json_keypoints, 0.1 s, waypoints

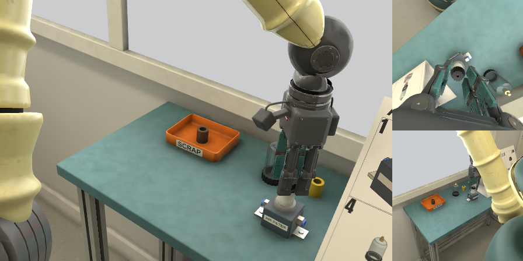R 330 -616 911, 0 0 -100, 100 3 0, 34. Camera -217 -425 1353, 84 -4 -54, -1 -100 5
{"arm": {"points": [330.1, -616.1, 1031.4, 302.5, -616.8, 911.5, 356.6, -615.0, 911.3]}}

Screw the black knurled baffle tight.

{"arm": {"points": [328.9, -616.3, 1031.5, 319.0, -614.3, 911.5, 338.8, -618.0, 911.5]}}
